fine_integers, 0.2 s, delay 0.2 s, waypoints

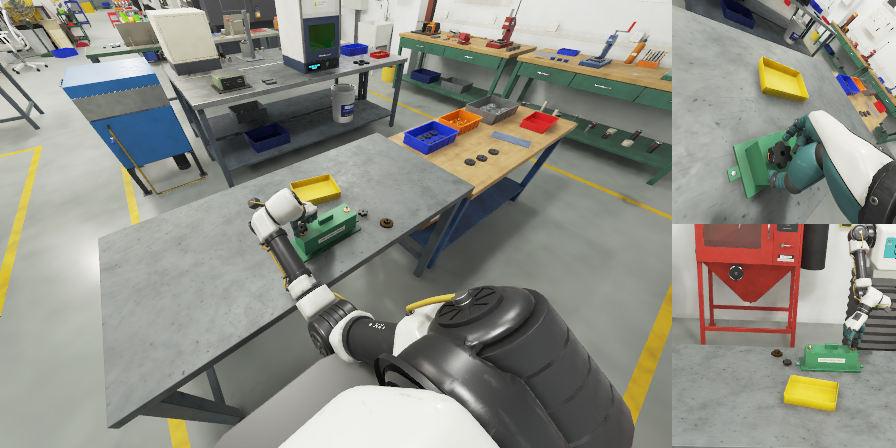R 551 -257 123, 0 0 -100, 68 -74 0, 34, tips 15 13 124, 15 81 125, 6 44 74, -10 41 65, -21 39 59. Base. Head -36 47. Camera 56 -49 709, 55 -39 -74, -58 -81 0
55097,-25691,12255,-29234,-11399,-13,3370,1520,1342,12404,1523,8060,12524,639,4364,7390,-1010,4106,6482,-2140,3865,5931,0,0,0,-6198,8260

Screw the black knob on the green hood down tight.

52571,-25510,12591,-28459,-13301,115,3375,1529,1273,12411,1520,8094,12517,641,4320,7366,-1014,4107,6505,-2110,3869,5934,25,50,-5,-6190,8258
